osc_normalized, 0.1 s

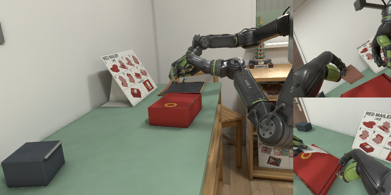R 533 -140 905, -10 50 -86, 98 18 0, 20, tips 15 29 125, 24 64 125, 6 65 125, -10 40 66, -21 39 60. L 501 -7 965, 84 -6 -53, -53 2 -85, 0, tips 15 -39 124, 23 -51 125, 6 -51 125, -10 -43 56, -22 -42 51. Base. Camera 244 954 1132, 38 -89 -25, -93 -37 -10

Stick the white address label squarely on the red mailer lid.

[0.000, -0.002, -0.001, 0.000, 0.000, 0.000, 0.57, 0.000, 0.000, 0.000, 0.000, 0.000, 0.000, 0.000, 0.000, 0.000, 0.000, 0.000, 0.000, 0.000, 0.000, 0.000, -0.003, -0.023, -0.003, 0.000, 0.000, 0.000, 1.00, 0.000, 0.000, 0.000, 0.000, 0.000, 0.000, 0.000, 0.000, 0.000, 0.000, 0.000, 0.000, 0.000, 0.000, 0.000, 0.000, 0.000, 0.000]
